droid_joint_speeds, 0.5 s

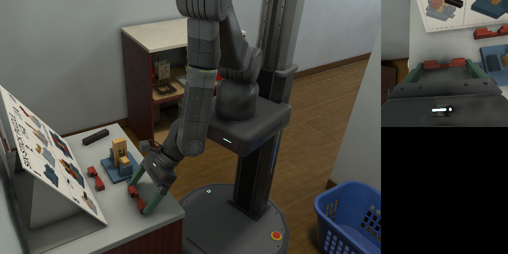R joints -18 56 109 51 -29 161, 521 18 18, 61 -20 -77, -31 -95 0, 106. Torso joints 482. Camera 960 600 738, -62 -56 -55, -68 73 3

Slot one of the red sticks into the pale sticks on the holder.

[0.01, -0.04, 0.01, 0.01, 0.03, -0.04, 0.19, 0.000]
